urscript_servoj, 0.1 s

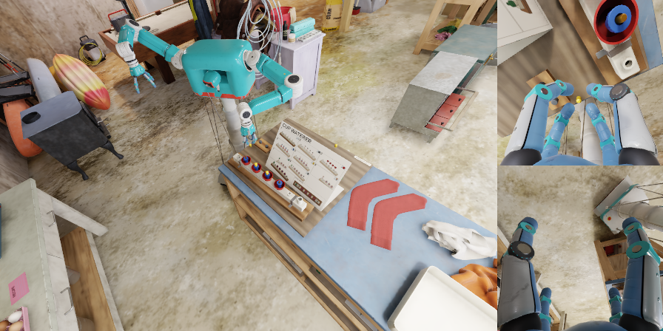R joints -5 127 23 118 131 -84 -54, 310 -375 1236, 1 1 -100, 1 100 1, 126, tips 0 -73 123, 72 0 123, 0 72 123, -72 0 123. L joints 55 70 -60 112 -98 85 37, 418 326 988, 1 0 -100, 96 -26 1, 27, tips 0 20 123, 20 0 123, 0 -20 123, -20 0 123. Torso joints 540. Base. Camera 1203 718 1849, -55 -31 -78, -33 94 -14
servoj([-0.0852, 2.2247, 0.4084, 2.0658, 2.2785, -1.4717, -0.9491]) # right
rq_move(0) # right
set_thumb([0.000, -0.073, 0.123]) # right
set_index([0.072, 0.000, 0.123]) # right
set_middle([0.000, 0.072, 0.123]) # right
set_ring([-0.072, 0.000, 0.123]) # right
servoj([0.9655, 1.2211, -1.0408, 1.9465, -1.7183, 1.4770, 0.6459]) # left
rq_move(201) # left
set_thumb([0.000, 0.020, 0.123]) # left
set_index([0.020, 0.000, 0.123]) # left
set_middle([0.000, -0.020, 0.123]) # left
set_ring([-0.020, 0.000, 0.123]) # left
set_torso([0.540])
set_base([0.000, 0.000, 0.0000])

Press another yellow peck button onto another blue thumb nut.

servoj([0.9106, 1.2005, -1.0677, 2.0830, -1.7988, 1.4577, 0.8429]) # left
set_base([0.000, 0.000, -0.0002])
